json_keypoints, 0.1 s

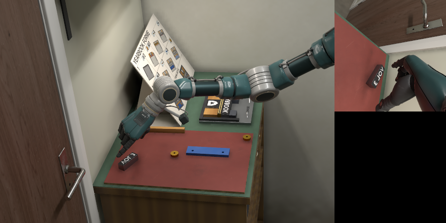R 767 -103 74, 43 -29 -86, 55 84 -1, 70, tips 15 -12 123, 15 103 124, 6 43 74, -10 40 66, -22 39 60. Base. Camera 476 1348 1096, 9 -85 -52, -99 -6 -9
{"arm": {"points": [716.1, -68.4, 177.2, 742.6, -141.0, 74.9, 791.7, -65.6, 73.8], "thumb": [15.2, -11.7, 123.2], "index": [15.0, 103.3, 124.5], "middle": [6.0, 43.2, 74.2], "ring": [-10.2, 40.0, 66.2], "little": [-21.7, 38.8, 59.6]}, "base": [0.0, 0.0, 0.000]}

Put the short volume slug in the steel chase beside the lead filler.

{"arm": {"points": [728.5, -53.7, 166.0, 754.4, -127.2, 64.2, 804.7, -52.8, 63.0], "thumb": [15.3, -11.9, 123.4], "index": [15.8, 104.1, 123.7], "middle": [5.8, 43.0, 73.9], "ring": [-10.2, 39.9, 66.1], "little": [-21.4, 38.8, 59.7]}, "base": [-0.1, 0.0, 0.000]}
